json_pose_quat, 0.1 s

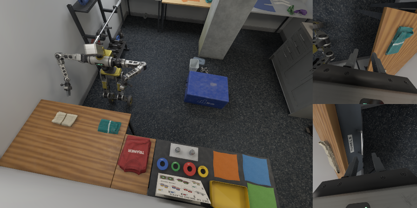R 411 -447 796, 72 10 -68, -65 -23 -72, 41. L 370 333 1000, 37 -19 -91, 91 -9 40, 40. Base. Camera 1192 853 2361, -48 -6 -87, -17 99 2
{"right": {"position": [0.411, -0.447, 0.796], "rotation": [0.281, -0.731, 0.553, -0.283], "gripper": 0.041}, "left": {"position": [0.370, 0.333, 1.000], "rotation": [0.201, 0.734, 0.644, 0.079], "gripper": 0.040}, "base": [0.000, 0.000, 0.000]}

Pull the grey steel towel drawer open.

{"right": {"position": [0.410, -0.456, 0.793], "rotation": [0.286, -0.714, 0.566, -0.299]}}
